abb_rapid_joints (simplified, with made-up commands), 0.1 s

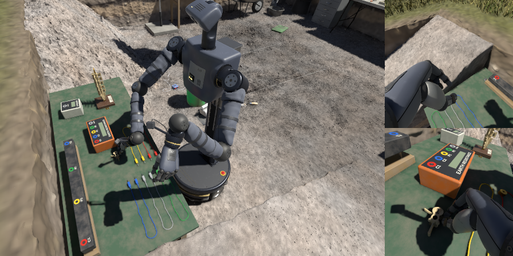R joints 55 9 -92 59 27 -93 168, 592 -145 767, 43 -4 -90, -10 -99 -1, 0, tips 15 38 125, 16 55 126, 7 43 74, -10 40 66, -22 39 59. L joints 41 28 -9 110 9 -108 78, 607 331 1127, 44 -26 -86, -46 -89 3, 8, tips 15 -30 124, 16 -63 125, 6 -44 74, -10 -40 66, -21 -39 60. Torso joints 761. Base. Camera 783 726 1831, -46 -51 -72, -77 64 4
T_ROB_R: MoveAbsJ [54.6,9.1,-92.4,59.2,26.9,-93.0,167.9], v10, fine, tool0;
T_ROB_R: g_MoveTo 0.0;
T_ROB_R: Set_thumb [15.1,38.3,124.9];
T_ROB_R: Set_index [16.3,55.2,126.3];
T_ROB_R: Set_middle [6.7,43.2,74.1];
T_ROB_R: Set_ring [-9.9,40.2,66.0];
T_ROB_R: Set_little [-21.6,38.6,59.4];
T_ROB_L: MoveAbsJ [41.1,27.6,-8.6,110.3,8.7,-108.1,77.6], v10, fine, tool0;
T_ROB_L: g_MoveTo 8.2;
T_ROB_L: Set_thumb [15.1,-30.3,123.9];
T_ROB_L: Set_index [15.5,-63.2,125.3];
T_ROB_L: Set_middle [6.5,-43.8,74.3];
T_ROB_L: Set_ring [-10.0,-40.5,66.0];
T_ROB_L: Set_little [-21.2,-38.9,59.5];
Set_torso [761.0];
Set_base [0.0,0.0,0.0];

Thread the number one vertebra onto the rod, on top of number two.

T_ROB_R: Set_thumb [16.1,50.3,119.9];
T_ROB_R: Set_index [18.3,43.2,121.3];
T_ROB_R: Set_middle [6.7,43.2,71.1];
T_ROB_R: Set_ring [-9.9,40.2,63.0];
T_ROB_R: Set_little [-20.6,39.7,56.4];
T_ROB_L: g_MoveTo 8.1;
T_ROB_L: Set_thumb [15.3,-30.6,123.9];
T_ROB_L: Set_index [15.1,-62.6,125.5];
T_ROB_L: Set_middle [6.4,-43.9,74.4];
T_ROB_L: Set_ring [-10.0,-40.6,66.2];
T_ROB_L: Set_little [-20.9,-38.8,59.4];
